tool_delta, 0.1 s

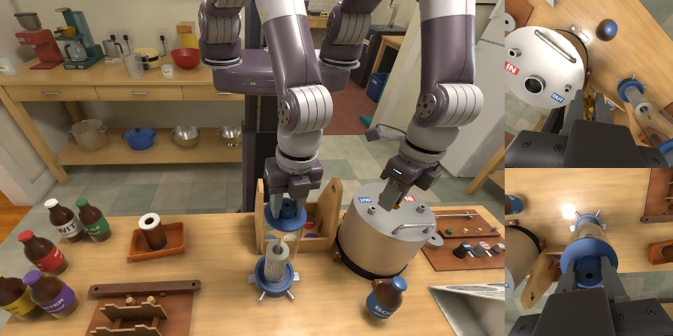R 79 378 322, -1 100 1, -98 0 -19, 37. L 308 379 347, 0 100 1, -85 1 -53, 18. Base. Camera 695, 1 64 77, 100 -2 0

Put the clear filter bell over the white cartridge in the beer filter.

R500500551500500500490 L500500500500500500482 B500500500
